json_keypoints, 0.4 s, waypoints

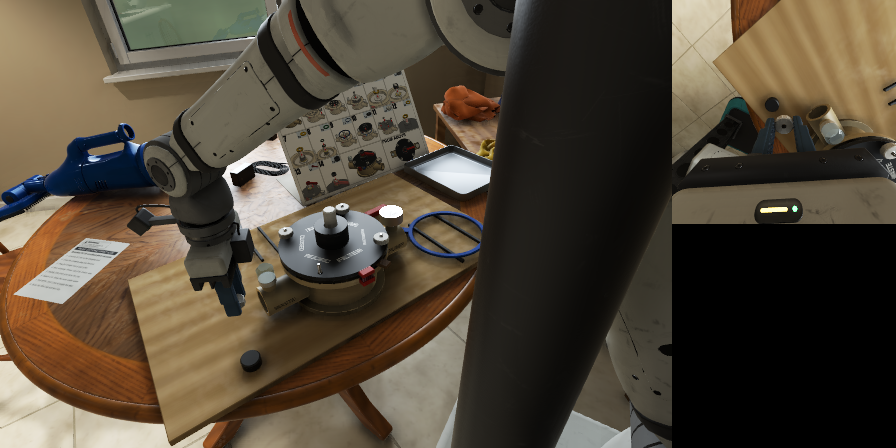R 13 528 129, 0 0 -100, 80 60 0, 26. Base. Camera -214 145 529, 64 51 -57, 56 -82 -10
{"arm": {"points": [13.1, 528.0, 248.6, -5.5, 513.9, 128.7, 31.0, 541.3, 128.5]}, "base": [0.0, 0.0, 0.000]}

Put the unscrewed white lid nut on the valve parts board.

{"arm": {"points": [-32.0, 551.8, 193.8, -47.9, 545.6, 73.8, -16.6, 556.9, 73.7]}}
